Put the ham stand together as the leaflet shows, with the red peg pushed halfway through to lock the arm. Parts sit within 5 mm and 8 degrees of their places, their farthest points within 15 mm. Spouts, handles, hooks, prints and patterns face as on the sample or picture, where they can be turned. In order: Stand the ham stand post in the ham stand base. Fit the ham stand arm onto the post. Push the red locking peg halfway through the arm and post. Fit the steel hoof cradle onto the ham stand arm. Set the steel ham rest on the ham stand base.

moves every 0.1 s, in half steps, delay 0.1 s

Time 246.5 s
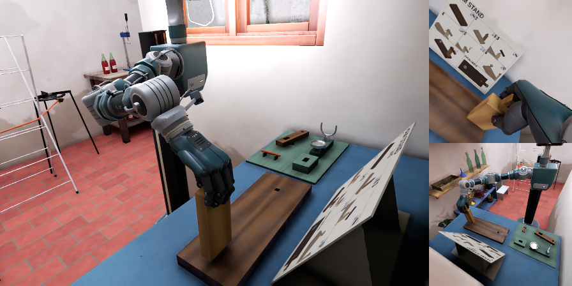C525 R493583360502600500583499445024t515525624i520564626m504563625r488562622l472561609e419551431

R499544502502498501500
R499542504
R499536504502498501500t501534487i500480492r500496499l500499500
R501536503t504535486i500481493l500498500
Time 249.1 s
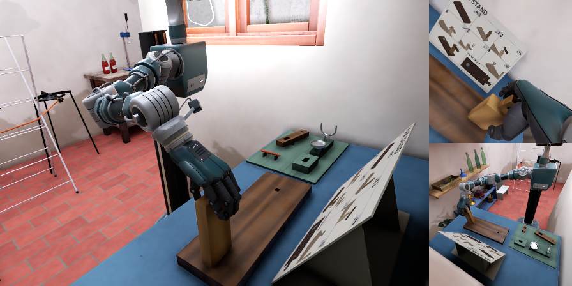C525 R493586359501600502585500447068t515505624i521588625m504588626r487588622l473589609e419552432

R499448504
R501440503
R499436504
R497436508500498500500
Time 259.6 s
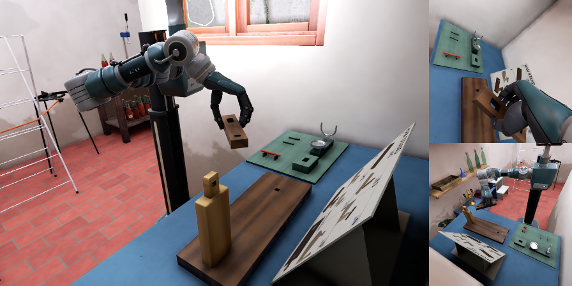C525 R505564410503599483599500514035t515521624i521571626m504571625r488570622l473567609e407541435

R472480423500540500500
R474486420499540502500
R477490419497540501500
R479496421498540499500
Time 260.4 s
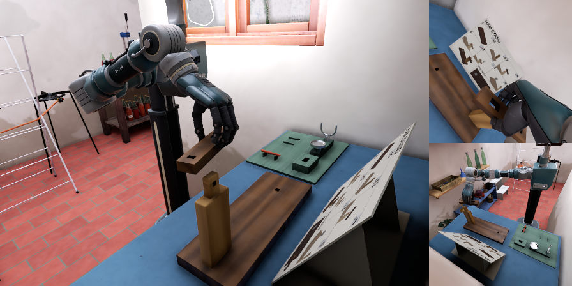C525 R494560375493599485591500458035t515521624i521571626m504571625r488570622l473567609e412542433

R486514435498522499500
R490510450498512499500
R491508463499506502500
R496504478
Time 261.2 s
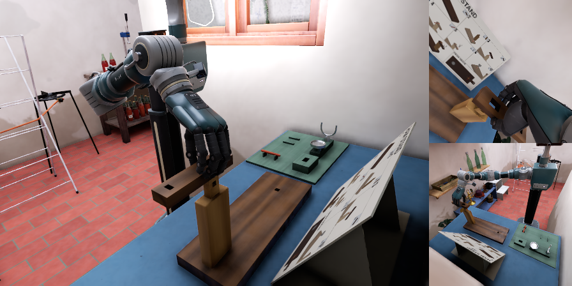C525 R491564357490598485581500441035t515521624i521571626m504571625r488570622l473567609e420543431

hold
hold
hold
R495498504500496500500
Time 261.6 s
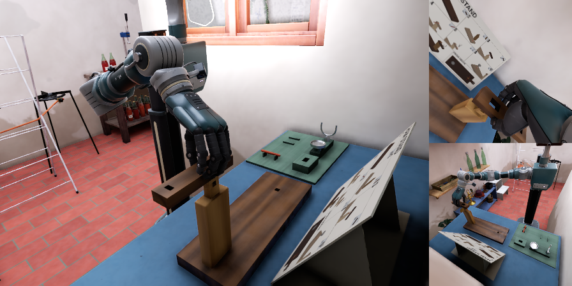C525 R491564356490598485581500442035t515521624i521571626m504571625r488570622l473567609e420543431

R493500503502494501500
R493500503502494501500
R498502503
R501506503
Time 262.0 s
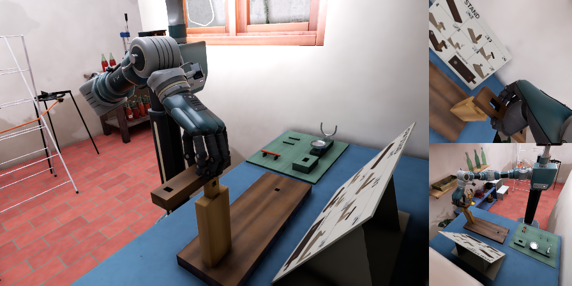C525 R490564356490598486583501444035t515521624i521571626m504571625r488570622l473567609e420543431

R503512502
R502516504
R499522504
R498528503t499521495i500488497r500498499
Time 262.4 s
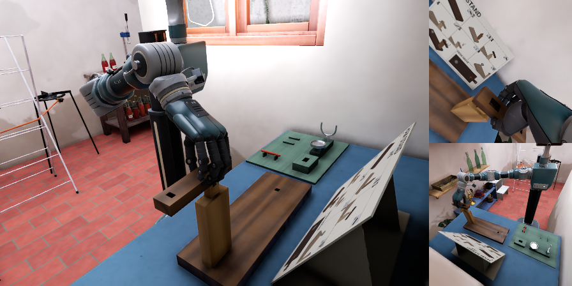C525 R490568356490598486583501444035t515521624i521571626m504571626r488570622l473567609e419543431

R499534504501500498500
R499532504
R499528504
R499520504
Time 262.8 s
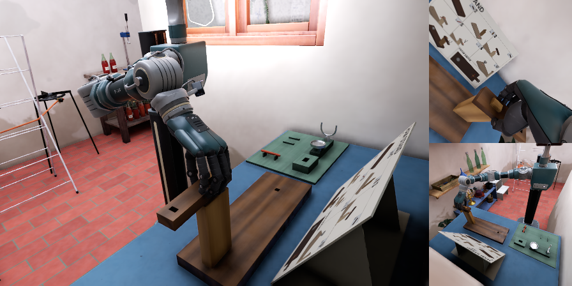C525 R490575356490599486583500445035t514521624i521571625m504571626r488570621l473567609e417545431

R499514504
R499506504
R499502504
hold
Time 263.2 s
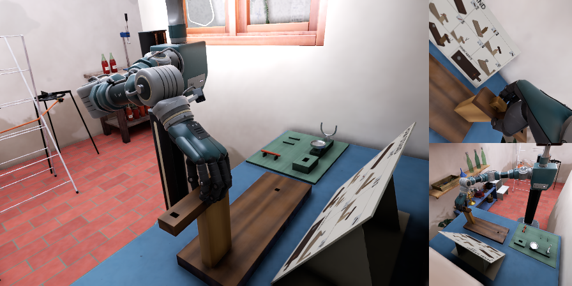C525 R490577356491599486583500444035t514521624i521571625m504571626r488570621l473567609e416545432

Rt501521495i499488497r500498500
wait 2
Rt501510498i500494499m500497499r500499500
R498498503t501500500i501500500m500499500r500500499
Rt500499500i500501500m500501500r500501500l500501500
R498494503t500499500i500501500m500502500r500502500l500502500
R498486503t499499500i500502500m500503500r500503500l500503500
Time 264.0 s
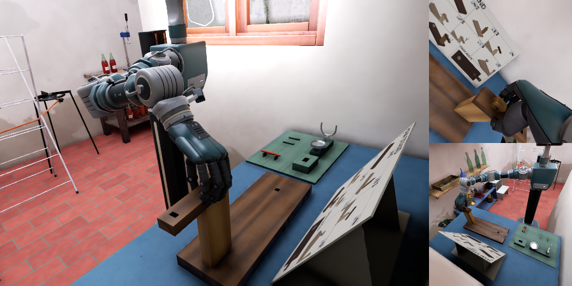C525 R490577357490599486583500445038t515519624i521573626m504572626r487571621l473567609e416545432

R499476504t499498500i500502500m500503500r500503500l500504500
R499468504t500495500i500506500m500506500r500506500l500510500
R499466504t501497500i500504500m500504500l500511500
R498476503
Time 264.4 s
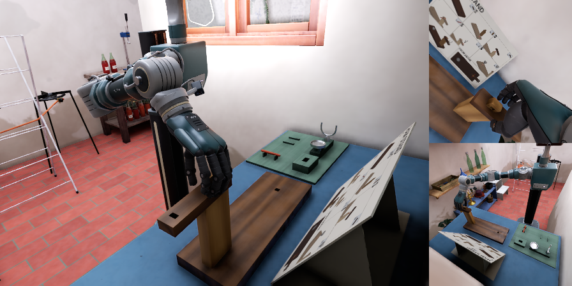C525 R490573357490599486583500445047t514516624i521577626m504577626r487577621l472576609e417545431

hold
hold
R501498503
hold
Rt500497501i500504501m500502500r500499500
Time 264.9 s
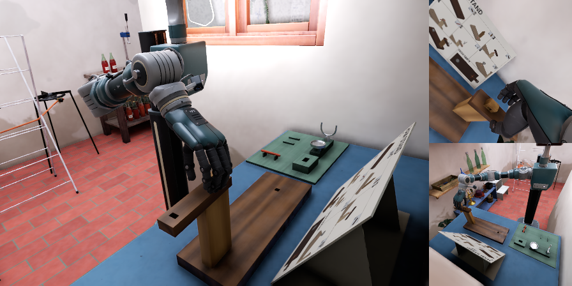C525 R490571357490599486583500444048t515515624i521578626m504578626r487578621l472581609e418544431

Rt500489501i501513501m501509500r500488496l501493500
Rt500480500i502520500m502518501r502467477l504474492
Rt500478498i502519499m502523500r502465457l507459471
Rt500484498i501512498m502518499r499478457l505469457
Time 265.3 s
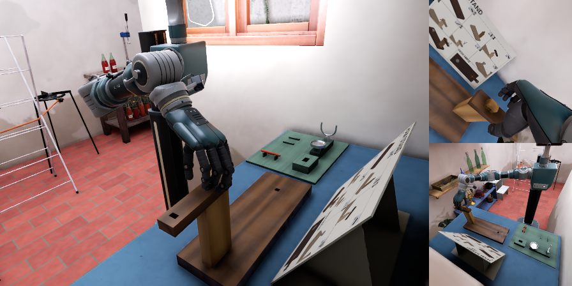C525 R490571357490599486583500444071t515504625i522592627m505588626r490561613l474569608e418544431

Ri501507498r500496473l502487464
Rr501500488l500499480
Rm500501500
Rr501500498l501501497
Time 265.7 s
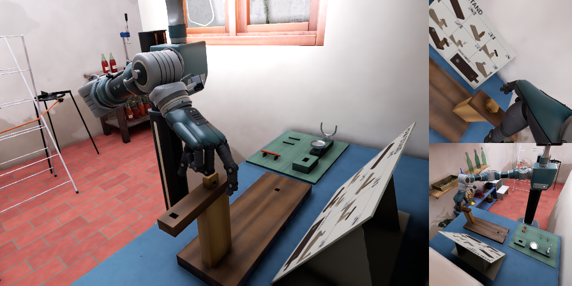C525 R490571357490599486583500444096t515488623i524605624m507606625r489540569l478538563e418544431

R502494508500502500500t500509501i500491501m500494500r501500498
R507490514t500515501i500485501m500489500
R520478528500508500500t500515501i500486501m500489500
R535466545502516501500t500512500i500488500m500488500
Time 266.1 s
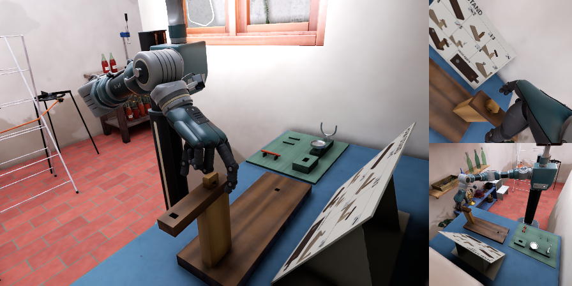C525 R491570358490599487583501444086t515497624i524596625m507600625r490540566l479539560e418544431

R547454563504526501500t500513500i500488500m500488500
R556446574504532501500t500513500i500489500m500488500
R558444575504532501500t500505500i500495500m500488500e543488490
R554450570504532501500t500503500i500495500m500495500
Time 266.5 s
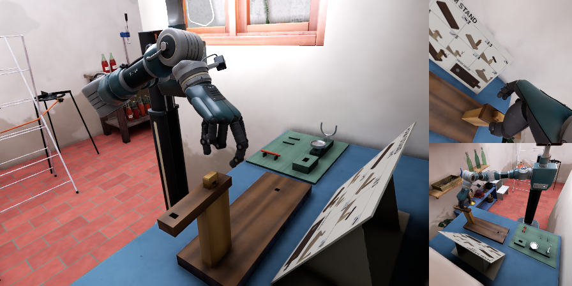C525 R500562369488599491572502431054t515514624i524580626m507584626r490540566l479539560e422544430

R551470568504530501500t500502500m500495500
R554500570504530501500t500499500i500499500m500499500
R556532574506532499500t501510498i499495499m500493498r500500499l500500499
R557554572506536499500t500502500i500499500m500498500r499500500l500500499
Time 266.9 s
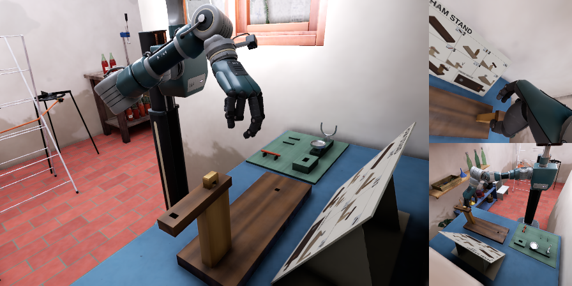C525 R511556383487599496555504417045t515516625i524576626m506577626r490540566l479539560e433542428

R554570570506536499500t500508499i500496499m500496499
R552578566506536499500t499497501i500502501m500502501r500500501l500500501
R550580565504538498500i500502500
R549582567504538498500e553532507
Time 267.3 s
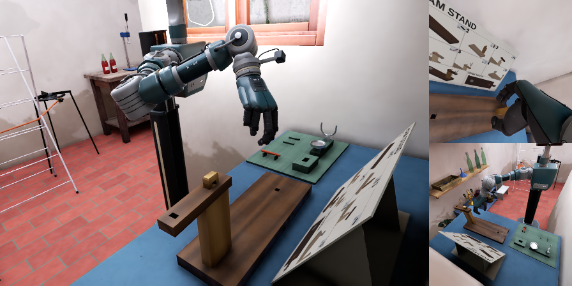C525 R523570397488599503533507406036t515522624i523573625m506573625r490540566l479539559e442547428

R544580571505536496500t500498500e552530509
R541576576505536496500
R536570582505538496500
R532566592503538495500e555524515
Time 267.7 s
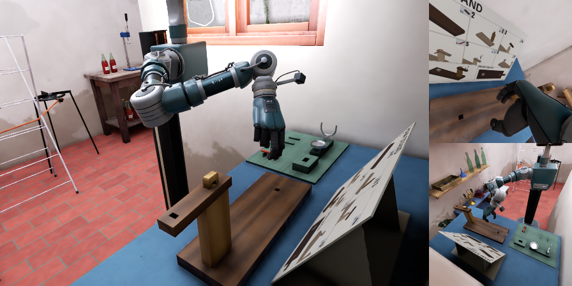C525 R532586412492599509507510401042t515518624i523575625m506575626r490540566l479539560e453554430

R529560597502538497500e550502512
R524554601502538497500e550492512
R520550603503536495500e553488514
R518546606503536495500e552488516
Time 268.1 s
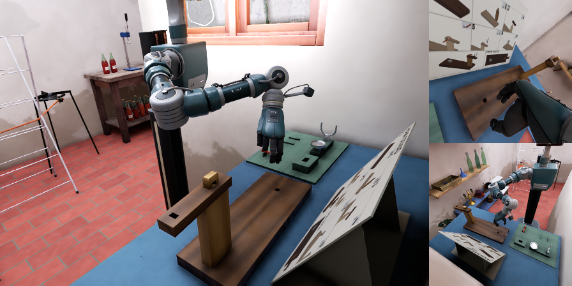C525 R539600431497599513480512403042t515518624i523575625m506575626r490540566l479539560e464557433

R515540607503538495500e557484519
R513538610503538495500e559484523
R510534610502536494500e560480526
R508530607502534494500e560478529
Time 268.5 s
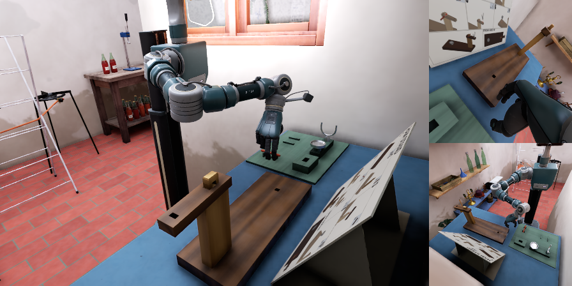C525 R542609453505599514456515411042t515518624i523575625m506575626r490540566l479539560e476554437

R507524597501530496500e559472530
R505520583501522498500e554470531
R503514567501514498500e539476524
R501510552e521530519
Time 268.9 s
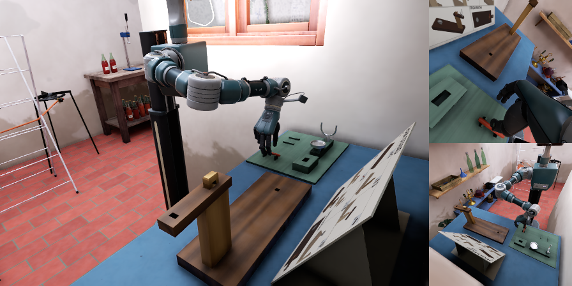C525 R544615473510599513439516422042t515518624i523575625m506575626r490540566l479539560e489548443

R500508536e504574515
R500506522502502501500e498572513
R499502512e497540508
R500500507
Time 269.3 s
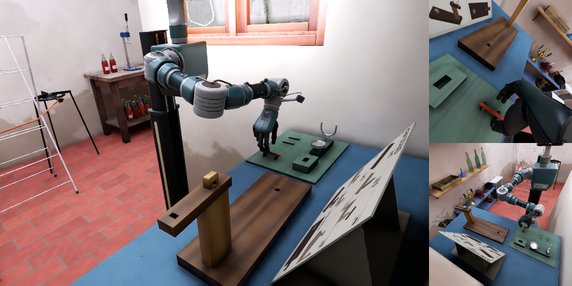C525 R545617481511598513437517425042t515518624i523575625m506575626r490540566l479539560e491557447

hold
hold
hold
hold
R499512502500502500500t500503500i500498500m500497500
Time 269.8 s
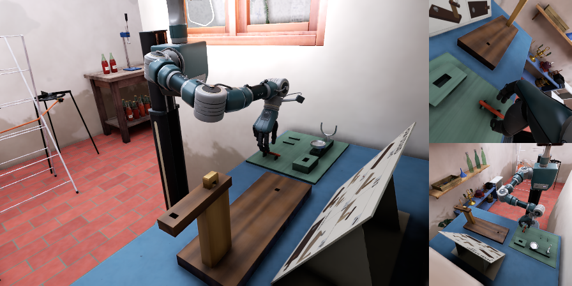C525 R545617482511598513436517425042t515518624i523575625m506575626r490540566l479539560e491559447

R499524502t500506500i500496500m500495500
R499532502i500496500m500494500
R501530503t500505500i500496500m500494500
R499522504t500504500i500496500m500494500
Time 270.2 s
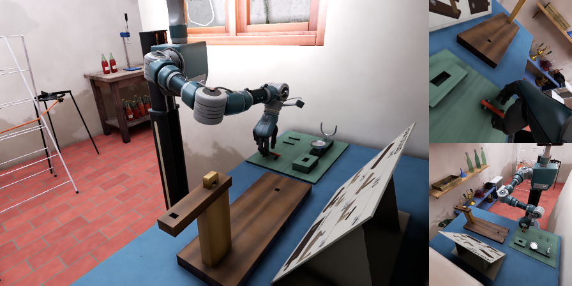C525 R545622481511598513436517425032t515523624i523571625m506570626r490540566l479539560e491561447

R498510503t500504500i500496500m500494500
R499502502t500504500i500496500m500494500
Rt500505500i500496500m500494500
Rt500505500i500496500m500494500
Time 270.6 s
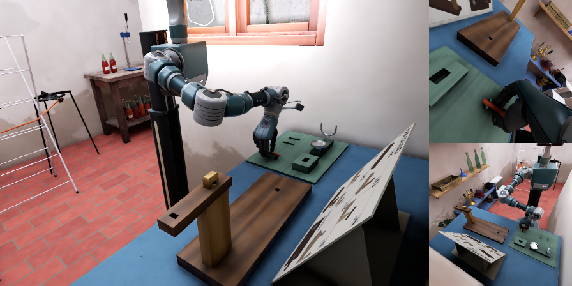C525 R545624482511598513436517425021t515528625i523566625m506562626r490540566l479539560e491563448

Rt500505500i500496500m500494500
Rt500505500i500496500m500494500
Rt500505500i500496500m500494500
Rt500501500i500496500m500499499
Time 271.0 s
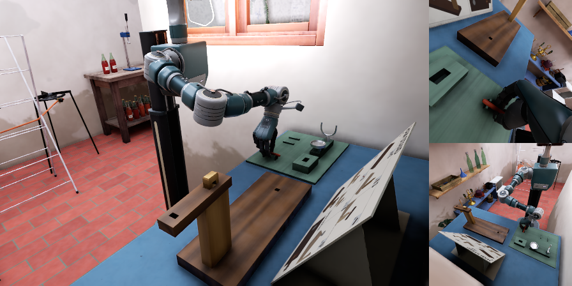C525 R545624482511598513436517425010t515534625i523561625m507556626r490540566l479539560e491563448

Rt500500499i500496500
Ri500495500
Ri500495500
hold
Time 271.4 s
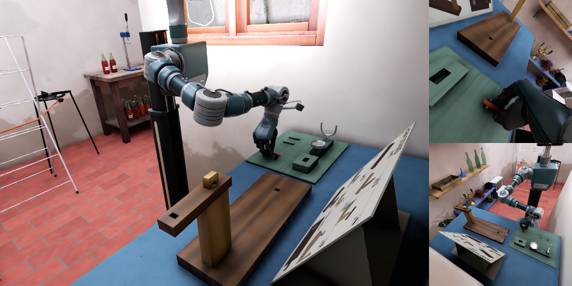C525 R545624481511598513436517425008t515533624i524556626m507556626r490540566l479539560e491563448

Rt500506499i499499499m499497499r500500499l500500499
Rt501511497i499497498m499494497r500500497l501500497
R499490504t501514496i499495497m499493497
R499480502t501512496i499494498r500500497l501501497
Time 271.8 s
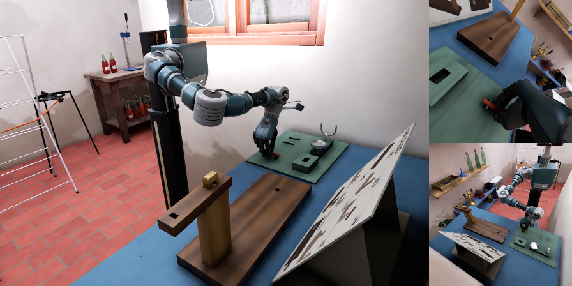C525 R545624482511598513436517425006t515535624i523556625m506555625r490540564l479539558e491563448

R501474491r500500497l501500497e498478492
R502474475r500500497l500500498e497460486
R507474450r500500497l500500498e491434477
R511476426e483424474
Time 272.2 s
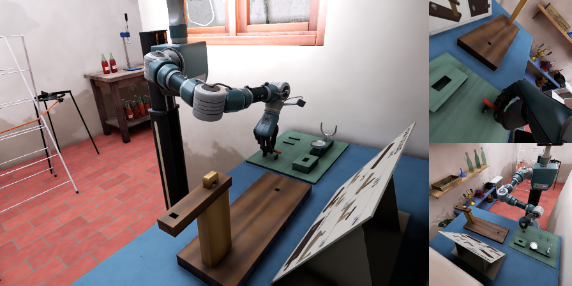C525 R545619478511598513436517425005t515535624i524556625m506555625r490540561l479539555e491558446

R514474408r500501497l500501498e476438474
R513474398500498500500e474462478
R515474392e470480480
R518472391500498500500i499493497r499501499l500501498e478482485
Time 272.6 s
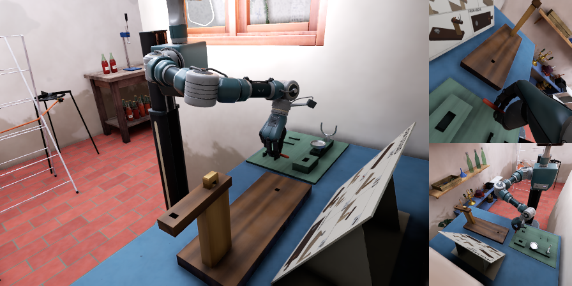C525 R548614458511598514436518425005t515535624i524556625m506555625r490540558l479540553e486546441

R517476393e485484490
R512476392500500500500e488486492
R508470392500500500500i498495498m500494497r500501499
R502468393500498500500
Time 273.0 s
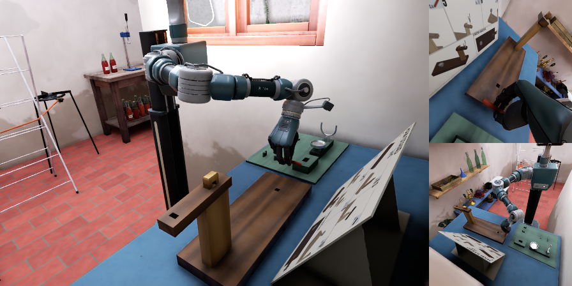C525 R551609435510598515436518425005t515535624i524555625m506555625r490541557l478541551e482542438

R491462395499498502500
R482456398
R467450406500498500500
R454446414e470472484
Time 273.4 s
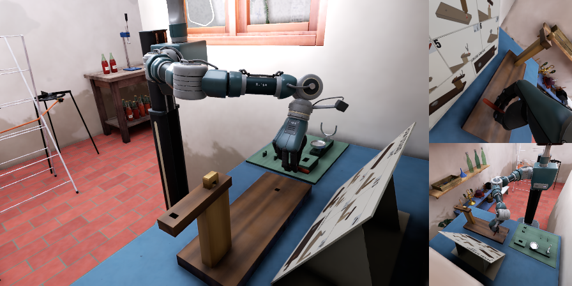C525 R549601413509598515437518424005t515535624i523556625m506555625r490542556l478541551e479539437

R439440425
R430436439499500502500
R420434451
R415436462499498502500
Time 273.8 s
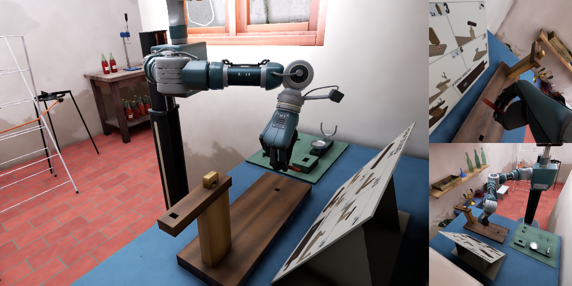C525 R536589397508598516438517424005t515535624i523556625m506555625r490542556l478541551e469533433

R409438470
R406440475502498501500
R404444474e419482491
R401448472e421482495
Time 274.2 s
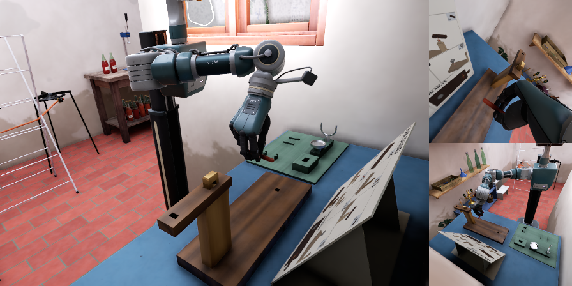C525 R517576390508598516439518423005t515535624i523556625m506555625r490542556l478541551e452529429

R400458466501498503500t500512496r500501499l500501500
R400468462
R405482455
R411494452
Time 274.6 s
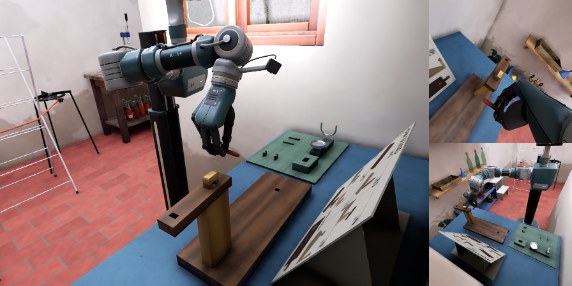C525 R496568382507598517439517423005t515535624i523556625m506555625r490543556l478542551e435528429

R426506455
R445512460
R461516469
R471514478
